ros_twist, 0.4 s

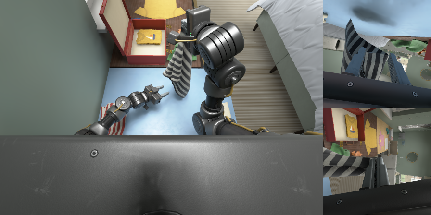R 542 -79 1329, 91 24 -35, 31 20 93, 2. L 543 -19 906, 54 -73 -41, 80 60 0, 45. Base. Head 0 66. Camera 110 0 1617, 41 0 -91, 0 -100 0

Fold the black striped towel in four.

right_twist: {linear: {x: 0.000, y: 0.000, z: 0.000}, angular: {x: 0.00, y: 0.00, z: 0.00}}
right_gripper: {position: 0.001}
left_twist: {linear: {x: 0.006, y: -0.055, z: -0.032}, angular: {x: -0.15, y: -0.13, z: 0.29}}
left_gripper: {position: 0.038}
cmd_vel: {linear: {x: 0.000, y: 0.000}, angular: {z: 0.000}}
head: {pan: 0.00, tilt: 0.00}
